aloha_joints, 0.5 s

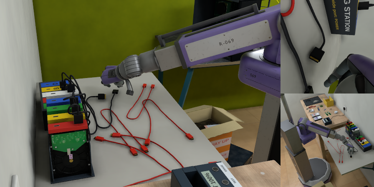R joints 52 67 61 -65 -33 19, 342 -567 44, -52 -55 -66, 74 -67 -3, 12, tips 15 26 122, 15 69 123, 6 37 87, -8 31 78, -18 32 70. Torso joints 705. Base. Camera 971 517 604, -52 -74 -43, -82 57 2
[0.903, 1.164, 0.061, -1.134, -0.578, 0.324, 0.13, 0.015, 0.026, 0.122, 0.015, 0.069, 0.123, 0.006, 0.037, 0.087, -0.008, 0.031, 0.078, -0.018, 0.032, 0.070, 0.705, 0.000, 0.000, 0.000]

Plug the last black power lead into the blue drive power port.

[0.913, 1.151, 0.064, -1.131, -0.564, 0.325, 0.13, 0.015, 0.026, 0.122, 0.015, 0.069, 0.123, 0.006, 0.037, 0.087, -0.009, 0.032, 0.077, -0.018, 0.032, 0.070, 0.705, 0.000, 0.000, 0.000]
